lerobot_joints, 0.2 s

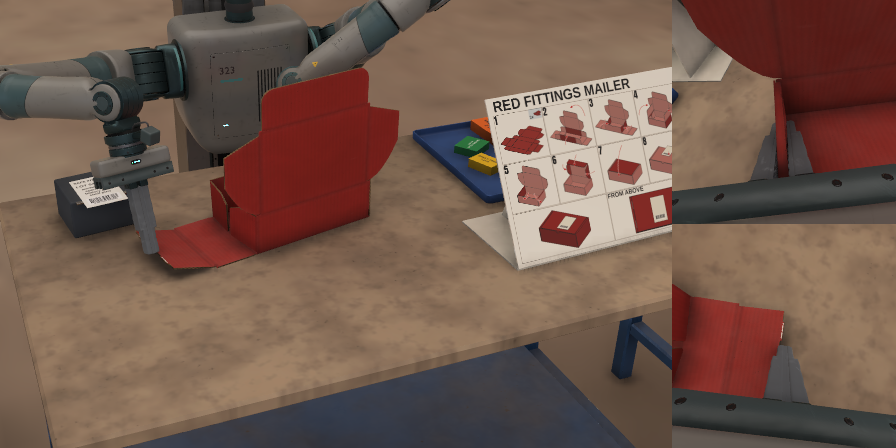R joints 114 57 -99 101 -87 81 -149, 659 -361 37, 34 7 -94, 22 -97 1, 0. L joints 128 10 -119 126 67 -82 131, 599 51 21, 75 18 -64, 23 -97 1, 10. Torso joints 463. Base. Camera 2156 -629 917, -81 33 -49, 38 93 1
{"right_j1.pos": 113.5, "right_j2.pos": 57.4, "right_j3.pos": -99.2, "right_j4.pos": 101.2, "right_j5.pos": -86.6, "right_j6.pos": 81.0, "right_j7.pos": -149.2, "right_grip.pos": 0, "left_j1.pos": 127.5, "left_j2.pos": 10.4, "left_j3.pos": -118.9, "left_j4.pos": 126.3, "left_j5.pos": 66.7, "left_j6.pos": -81.7, "left_j7.pos": 131.2, "left_grip.pos": 8, "t1.pos": 463.3, "forward.pos": 0.0, "left.pos": 0.0, "turn_left.pos": 0.0}

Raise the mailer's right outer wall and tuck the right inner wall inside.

{"right_j1.pos": 114.9, "right_j2.pos": 55.9, "right_j3.pos": -98.0, "right_j4.pos": 100.6, "right_j5.pos": -84.4, "right_j6.pos": 82.8, "right_j7.pos": -148.4, "right_grip.pos": 0, "left_j1.pos": 126.7, "left_j2.pos": 8.4, "left_j3.pos": -120.9, "left_j4.pos": 127.0, "left_j5.pos": 63.2, "left_j6.pos": -84.3, "left_j7.pos": 134.9, "left_grip.pos": 6, "t1.pos": 462.4, "forward.pos": 0.0, "left.pos": 0.1, "turn_left.pos": 0.0}
